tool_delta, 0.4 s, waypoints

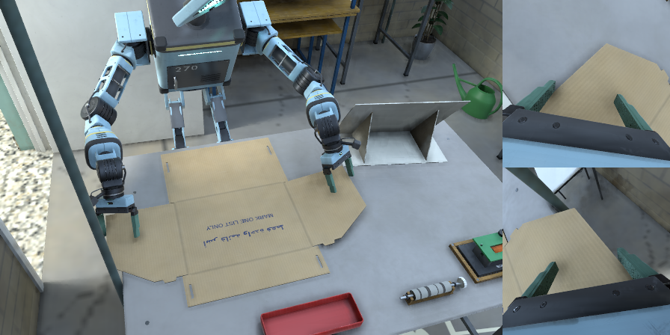R -383 1096 772, 12 82 -56, -95 25 16, 110. L 357 1054 984, 34 85 -40, -66 -9 -75, 110. Base. Camera 1108, 2 71 70, 100 -3 0

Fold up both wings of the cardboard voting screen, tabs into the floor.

R499498500501500501500 L526523437490492492500 B500500500
